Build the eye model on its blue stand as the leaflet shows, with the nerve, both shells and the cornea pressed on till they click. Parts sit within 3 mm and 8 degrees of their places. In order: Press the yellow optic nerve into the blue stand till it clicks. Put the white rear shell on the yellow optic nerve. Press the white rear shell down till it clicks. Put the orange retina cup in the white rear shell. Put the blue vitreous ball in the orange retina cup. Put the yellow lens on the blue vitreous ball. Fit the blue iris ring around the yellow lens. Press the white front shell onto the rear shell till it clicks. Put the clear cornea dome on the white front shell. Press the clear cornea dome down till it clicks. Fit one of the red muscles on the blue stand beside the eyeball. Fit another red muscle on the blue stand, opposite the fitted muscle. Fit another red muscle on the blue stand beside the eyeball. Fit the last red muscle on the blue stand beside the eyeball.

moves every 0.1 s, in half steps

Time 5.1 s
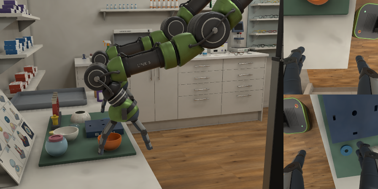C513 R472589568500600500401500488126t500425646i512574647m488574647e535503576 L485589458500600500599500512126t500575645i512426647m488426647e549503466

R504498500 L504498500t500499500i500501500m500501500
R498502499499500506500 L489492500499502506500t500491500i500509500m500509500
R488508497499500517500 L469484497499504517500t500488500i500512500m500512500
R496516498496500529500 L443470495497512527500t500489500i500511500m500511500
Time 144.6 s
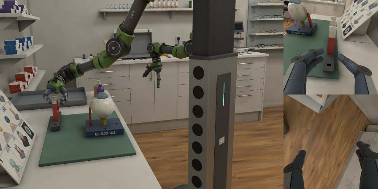C513 R515595762471591531438458566126t500425646i512574647m488574647e579534693 L392587597522546414403500475035t500527646i512475647m488474647e471525619

L507522484
hold
hold
hold
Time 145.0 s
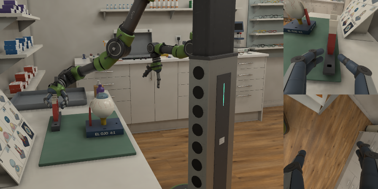C513 R515595762471591531438458566126t500425646i512574647m488574647e579534693 L393591594520547414403500477035t500527646i512475647m488474647e471525618

hold
hold
L503496499
hold
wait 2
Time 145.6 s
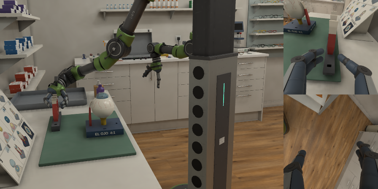C513 R515595762471591531438458566126t500425646i512574647m488574647e579534693 L393591594520547414403500477035t500527646i512475647m488474647e471526618

L505504489
L509510480
L511516470
L510518467
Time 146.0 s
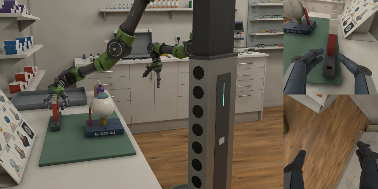C513 R515595762471591531438458566126t500425646i512574647m488574647e579534693 L394592592520547414403500477035t500527646i512475647m488474647e472526617

L509516469
L509512475
L507506484
L505504489
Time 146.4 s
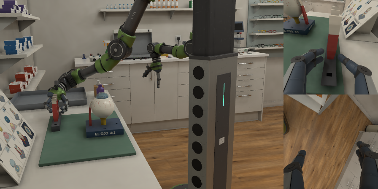C513 R515595762471591531438458566126t500425646i512574647m488574647e579534693 L395595587520547414403500477035t500527646i512475647m488474647e473527616

hold
hold
hold
Lt500495500i500505500m500505500
Lt500494500i500506500
